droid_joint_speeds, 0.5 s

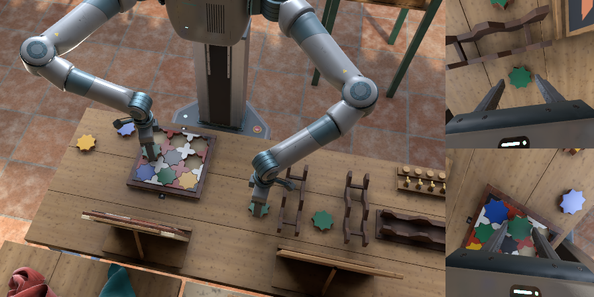R joints 87 32 -111 119 -104 72 -24, 489 -125 66, 0 0 -100, -92 -39 0, 69. L joints 82 48 -102 97 -98 73 -43, 608 306 53, 0 -1 -100, 100 -7 0, 84. Torso joints 734. Base. Camera 1257 333 1429, -51 -12 -85, -22 97 -1

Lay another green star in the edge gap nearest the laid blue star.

[0.00, 0.01, 0.00, 0.00, -0.01, 0.00, 0.00, 0.54, 0.00, 0.00, 0.00, 0.00, 0.00, 0.00, 0.00, 0.34, 0.001, 0.000, 0.000, 0.000]
